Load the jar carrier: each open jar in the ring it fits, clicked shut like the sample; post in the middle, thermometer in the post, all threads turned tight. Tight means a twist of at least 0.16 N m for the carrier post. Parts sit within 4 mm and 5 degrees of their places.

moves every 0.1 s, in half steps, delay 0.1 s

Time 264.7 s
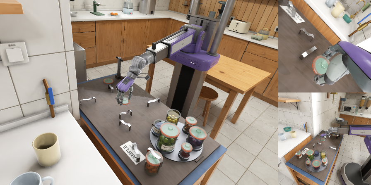C533 R499647455500600500433500426059t516507623i524581623m506582623r492528567l483530558e530594498

R573454436500536500500
R576470433500538500500
R577476432500538500500t499514498r500501498
R580480431500538500500
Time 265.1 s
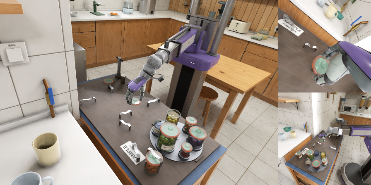C533 R514638441500600500416500445059t516507623i524581623m506582623r492528565l483531557e546586484

R577480432500538500500
R576480433500538500500
R577480432500538500500
R573486434500536500500
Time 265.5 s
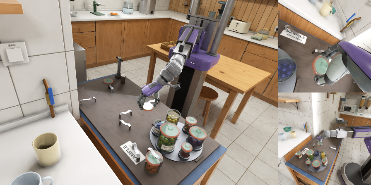C533 R531634426500600500404500471059t515507623i524581623m506582623r492529565l483531556e563583464

R570494437498534499500t501514498r500500498
R558502449498528499500
R539512467501520498500
R521514483501510498500
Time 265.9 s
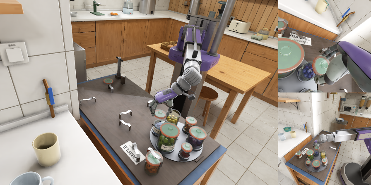C533 R544634414499600500400499493059t515507623i524581623m506582623r492529564l483531556e577582446

R509506495
hold
hold
hold
hold
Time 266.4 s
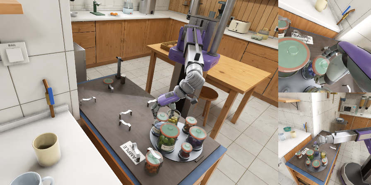C533 R546636412500600500400500496059t516507623i524581623m506582623r492529564l483531556e579584442

hold
hold
R498496504
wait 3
R499512502
R497528501
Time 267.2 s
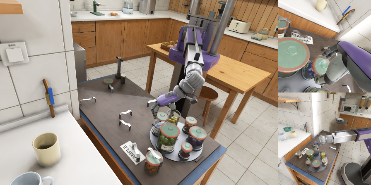C533 R546636413500600500400500496059t516507623i524581623m506582623r492529564l483531556e579584442

R497538503t502515498i498491500
R498538504
R498534504
R499522502
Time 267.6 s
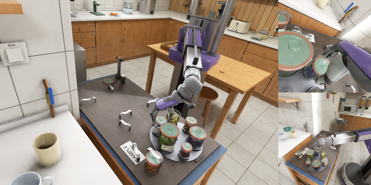C533 R545643413500600500400500496059t517507623i524581623m506582623r492529564l483531556e578590442

R499510502t499514498i499490500
R501502503
hold
hold
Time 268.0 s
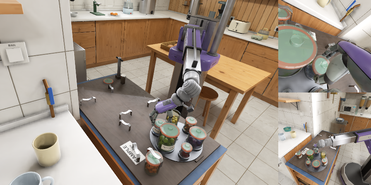C533 R545647412500600500400500496059t517507623i524581623m506582623r492529564l483531556e578593442

hold
Rt499507499i500495500m500495499r500500499
R499496502t501500500i500500499m500499500r500499500
Rt500499500i500501500m500501500r499500500
Rt500499500r500500499
Rt500499500i500501501m500501500r500501500
R498494504t500499500m500501500
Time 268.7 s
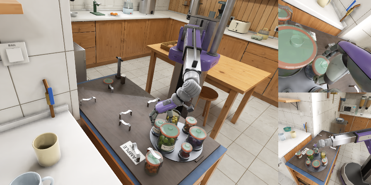C533 R545647412500600500400500496062t517506623i524583623m506583623r492528565l483531556e578593442

R498476504t500495500i500504500m500505500
R497454507500502500500t499493499i500509499m500510500r500501504l499501504
R483438528500504500500t498492499i500512498m500512500r499501506l500500505
R465436552500506500500t498492499i500513497m500512499l500500510
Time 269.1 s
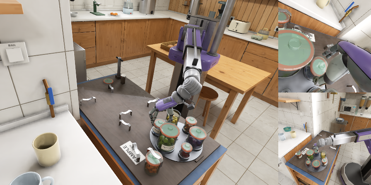C533 R545642413500600500400500496071t517501623i524587623m506588624r492529566l483531557e578589442

R449454580500508500500t499495500r499502508l500501507
R438478593500510500500i500504499r500501507l500501508
R435496600500512500500m500502500
R435504600500512500500r500500502l500500504
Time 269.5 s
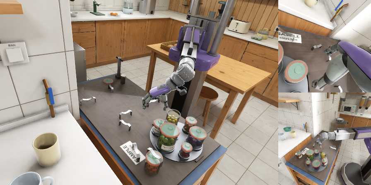C533 R535633427500600500400500502091t515494622i524600620m506600623r491531576l482532566e570581455

R433508599500512500500t500501500
R433510599502510501500
R433510599502510501500
R435510600501512503500
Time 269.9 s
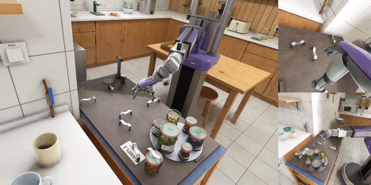C533 R522635448500600500400500510091t515494622i524600620m506601623r491531578l482532570e560583472

R435510600499512502500
R432510601500512500500
R433510599502512501500
R433512599502512501500
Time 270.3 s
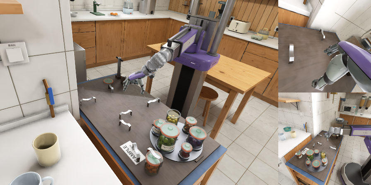C533 R508637468500600499402500518090t515495622i524600620m506601623r491531578l482532570e549585489

R435512600502512501500
R436510598502512501500
R436510598501512503500
R433510599501510503500
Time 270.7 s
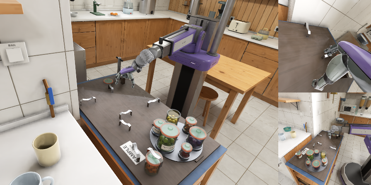C533 R494640489500600500403501526090t515495622i524600620m506601623r491531578l482532570e538587504

R433512599500510500500
R434512598500512500500
R436514598502512501500
R434514598501512503500
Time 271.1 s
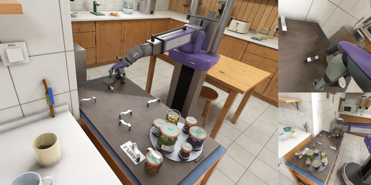C533 R480643509501600499406501534090t515495622i524600620m506601623r491531578l482532570e527589520

R438518595501510503500
R442524586502510501500
R458528564502508501500
R473526540
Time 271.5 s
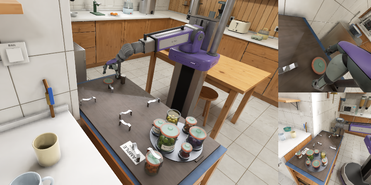C533 R467647529500600500409501540090t515495622i524600620m506601623r491531578l482532570e516592533

R487516518
hold
hold
R502498501500502500500
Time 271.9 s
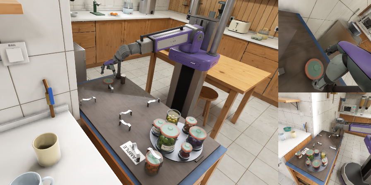C533 R464651534500600500409500542090t515495622i524600620m506601623r491531578l482532570e512596537

hold
hold
R501514498t500502500i500498501m500497500
R501530498t500503500m500498500
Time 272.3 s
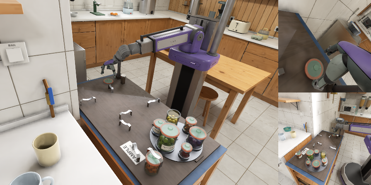C533 R464651534500600500410500543090t515495622i524600620m506601623r491531578l482532570e512596537

R500542500t500508501i500496501m500495501r500499497l501500498
R500544500t499501500i500499500m500499500r500501500l500501501
R502538501t500503500i500498500m500497500r500500499
R502526501t500498499i500501500m500501500r500501501
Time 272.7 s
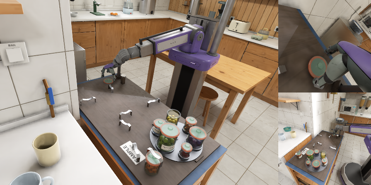C533 R464659534500600500410500543081t515500623i524596621m506597623r491531577l482532569e512602536

R502514501m500501500
Rl500500501
hold
Rt500499500
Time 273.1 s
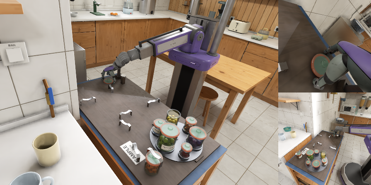C533 R464662534500600500410500543084t515498622i524597621m506598623r491532579l482532570e512605536

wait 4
R500500500
hold
hold
hold
Rt500503500i500497501m500497500
Rt500505500i500495501m500496500
Rm500496500
Rt500505500i500496501m500496500
Rt500504500i500496501m500496500
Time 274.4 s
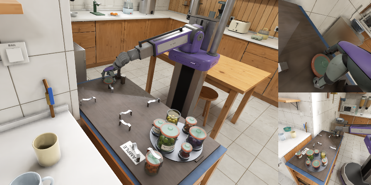C533 R464663534500600500410500543077t515502622i524593622m506594623r491532579l482532570e512605536

Rt500504500i500493501m500496500
Rt500499500m500495500
Ri500501500m500496500
Ri500501500m500495500
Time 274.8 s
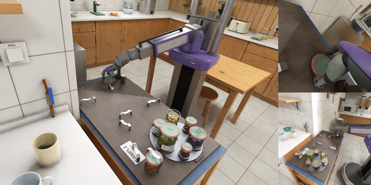C533 R464663534500600500410500543070t515504622i524589623m506590623r491532579l482532570e512605536

Rm500495500
Rt500505500i500496500m500498499r500499499l501500500
Rt500511500i499493501m500496499r500499496l501499497
Rt500516500i499492501m500494499l502499496
Rr500499496
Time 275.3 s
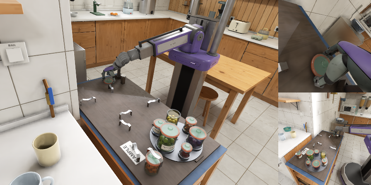C533 R464663534500600500410500543069t515504622i524588623m506587623r491531577l482532569e512605536

Ri499492500m500492499r500499496l502500496
Rt500515499r500499496l501499496
Rr500499496l501499496
Rr500499496l501499496
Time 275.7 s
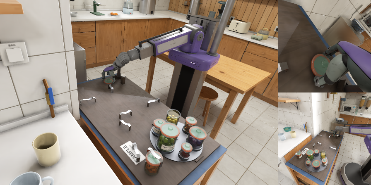C533 R464662534500600500410500543067t515504622i524587623m506587623r492530573l483531564e512605536

R500488500r500499496l501500496
R500472500
R507450494500496500500i500492501r500499496l500500498
R515430482500492500500
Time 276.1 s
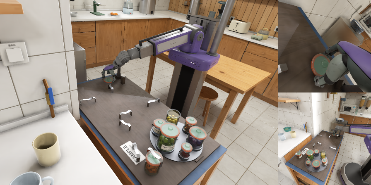C533 R464659534500600500410500543067t515505622i524587623m506587623r492529569l484530559e512604536

R531434459500486500500r500500496l500501498
R550452433500476500500
R562470416500468500500
R565478409500466500500r500500497
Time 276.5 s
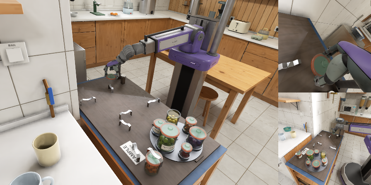C533 R472647523500600500405500530067t515505622i524588623m506587623r492529566l483531557e519593532

R565480409498466499500
R567480410498466499500
R567478410498464499500
R567480410498464499500
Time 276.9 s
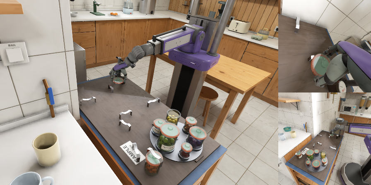C533 R486643504500600501400500506067t515505622i524588623m506587623r492529564l483531556e531590523

R568480412498466499500
R572478414498466499500
R573478417498466499500
R575480416498466499500
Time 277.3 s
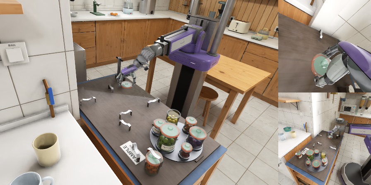C533 R500639485499600501402499481067t515505622i524588623m506587623r492529564l483531556e542586513

R576480418498464499500
R578478419499464497500
R580478420499464497500
R581478422498466499500
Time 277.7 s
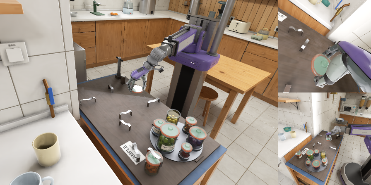C533 R516635468499600501410500457067t515505622i524588623m506587623r492529564l483531556e553583505

R582478425496466498500
R586478427497464497500
R587480429499464497500t501514499m500492500
R587480429498464499500
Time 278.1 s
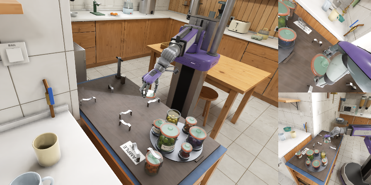C533 R534631452500600500423500436067t515505622i524588623m506587623r492529564l483531556e563580496

R587478429498464499500
R586478431499466497500
R586480431499466497500
R582484436498468499500
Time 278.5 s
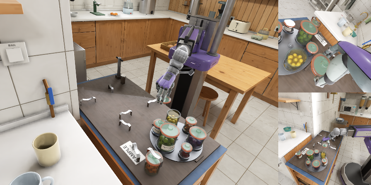C533 R552627437499600501441500419067t515505622i524588623m506587623r492529564l483531556e573576487

R568496447498472499500
R541516468499482497500
R518522484499492497500
R506512496
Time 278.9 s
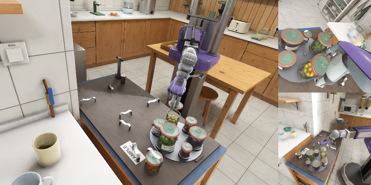C533 R564628427500600501456500410067t515505622i524588623m506587623r492529564l483531556e580576479

hold
hold
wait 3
R498496504
hold
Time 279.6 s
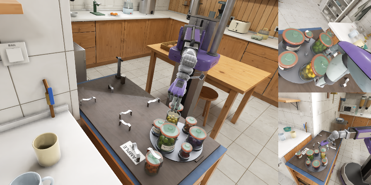C533 R565629427500600500456500410067t515505622i524588623m506587623r492529564l483531556e580578478

hold
hold
R499512502
R499528502
R497538501
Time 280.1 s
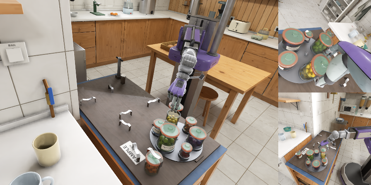C533 R565630427500600500456500410067t515505622i524588623m506587623r492529564l483531556e580579478

R498540499
R499534502
R501524503
R500512504
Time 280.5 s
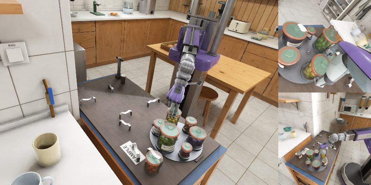C533 R564639427500600500456500410067t515505622i524588623m506587623r492529564l483531556e580586478

hold
R499498502
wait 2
Rt501507500i499496501m500496500r500500499
R499496502t501500500i500501500m501500500r500500501
Rt500499500m500501500r499500500
Rr500500499
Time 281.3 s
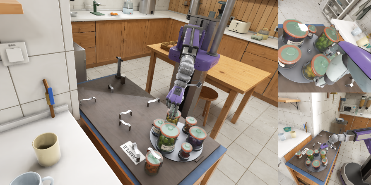C533 R565640427500600500456500410069t516504622i524589623m506588623r492529565l483531556e580587478

Rt500499500i500501500m500501500r500500499
R499494502t500499500m500501500
R499476502t500495500i500505499m500505500r500500501l500500501
R498458505499500502500t499492499i500508498m500509500r500500504l499500502
R489454528505506509500t499490500i500510498m500511500r499502509l499501507
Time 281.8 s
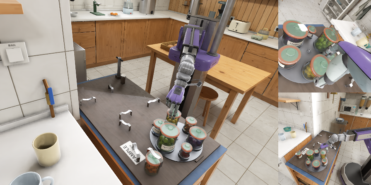C533 R565638427500600500456500410074t516502622i524591623m506590623r492529565l483531556e580585478

R481460551510514518500t500491499i500510497m500512499l500500507
R476480568515518524500r499502508l500500510
R472500577517520530500t500498500r500501505l500501508
R468512580519522531500r500501503l500500505
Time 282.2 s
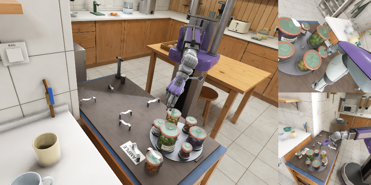C533 R561631436490599506449500414093t515491622i524602620m506604623r491530574l483531564e583579483

R468516580520522529500l500501502
R467518582523522528500l500500502
R468520580523522526500
R466522579525524527500
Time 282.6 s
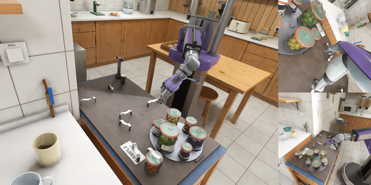C533 R554634452472594522437499423093t515490622i524603619m506605622r491531578l482532569e588583490

R467528577526522525500
R469542574525520522500l500501501
R472554566522520519500
R482554545516514514500
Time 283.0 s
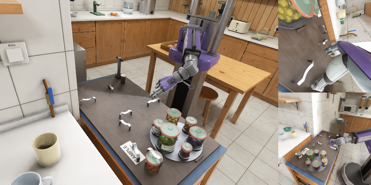C533 R547640469462582542425500433093t515490622i524603619m506605622r491532578l482532570e590592493

R490546522
R496528509504502502500
hold
hold
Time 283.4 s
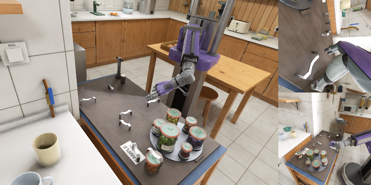C533 R544649475460577550421500438093t515490622i524603619m506605622r491532578l482532570e590601493

hold
Ri499500500m500499501
Ri497500500m499488501
Ri494500500m498463495
Ri493500500m499441477
Ri494500500m500448469
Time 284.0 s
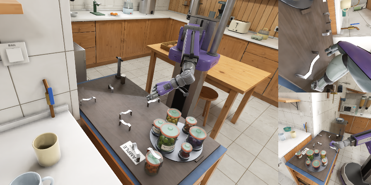C533 R544649475460577551421500438092t515490622i521604619m505591623r491532578l482532570e590601493

hold
Rm501489487
Rm501495492
Rm501497493
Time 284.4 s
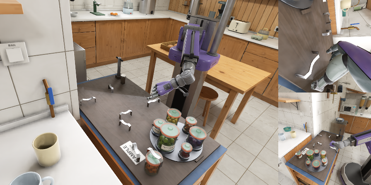C533 R544649475460577551421500438066t515490622i516603619m505540593r491532578l482532570e590601493

Rt500496498i503503499
hold
Ri503503499
Ri504503499
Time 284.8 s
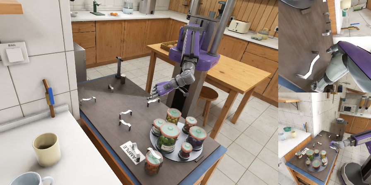C533 R544649475460577551421500438068t515488621i518606618m506537587r491532578l482532570e590601493

Rt500499500
Ri503503499
hold
Ri501503499
Ri500503499
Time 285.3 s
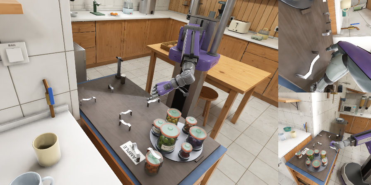C533 R544649475460577551421500438072t515486620i522610616m506537587r491532578l482532570e590601493

hold
Ri500503499
Ri500503499
hold
R499502502
R500514500
R500528500500502500500
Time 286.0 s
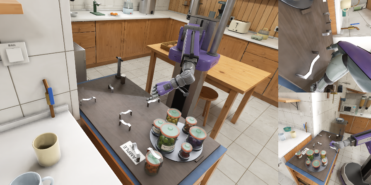C533 R544649475460577551421500438074t515486620i522614614m506537587r491532578l482532570e590601493

R499538502
R499542502
R501538503
R499526502
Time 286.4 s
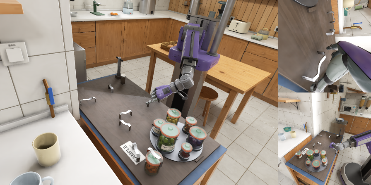C533 R545657475461576551421500439074t515486620i522614614m506537587r491532578l482532570e590608492

R499514502
hold
hold
hold
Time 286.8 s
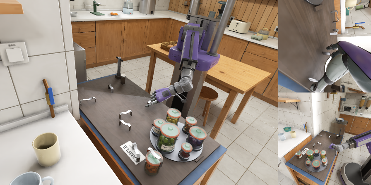C533 R545661475461576551421500439074t515486620i522614614m506537587r491532578l482532570e590611492

Rt500510501i493486505
Rt500511502i493485506
hold
Rt500503501i499498501
Rt500514502i500488504m500499498r500499498l501500499
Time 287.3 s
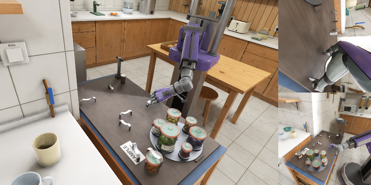C533 R545661475461577551421500439062t515493622i516604618m506537587r491532578l482532570e590611492

Rt501527501i501477505m500498496r500499496l501499496
Rt501536499i501468504m500498496l502499496
Ri501470504m500498496r500499496l502499496
Rm500498496r500499496l502500496
